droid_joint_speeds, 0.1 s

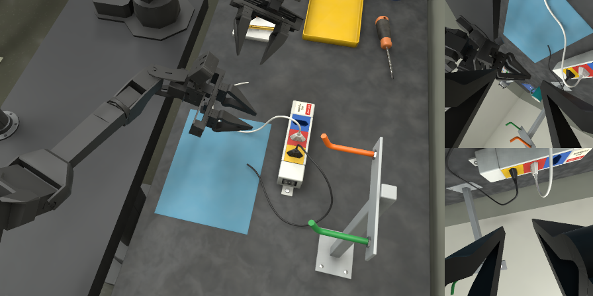R joints 72 47 54 -75 72 93, 425 49 148, 95 -4 -30, 3 100 -5, 33. L joints 18 9 98 61 74 -69, 402 176 191, -14 -84 -53, 89 13 -44, 52. Camera 496 -371 789, -15 47 -87, 97 24 -3

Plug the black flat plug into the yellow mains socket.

done
